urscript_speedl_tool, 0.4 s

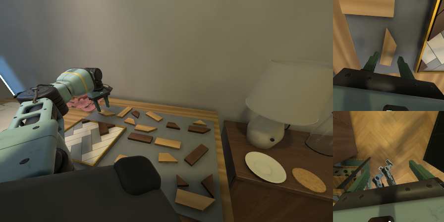R 364 301 -325, 1 100 0, 0 0 -100, 110. L -398 386 656, 0 100 0, -47 0 -88, 53. Base. Head 55 32. Camera 449, 0 53 85, 100 0 0

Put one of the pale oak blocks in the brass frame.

speedl(in_tool([0.000, 0.000, 0.000, 0.00, 0.00, 0.00]), a=5) # right
rq_move(0) # right
speedl(in_tool([0.002, -0.002, 0.018, 0.00, 0.00, 0.00]), a=5) # left
rq_move(132) # left
set_base([0.000, 0.000, 0.000])
set_head([0.00, 0.00])
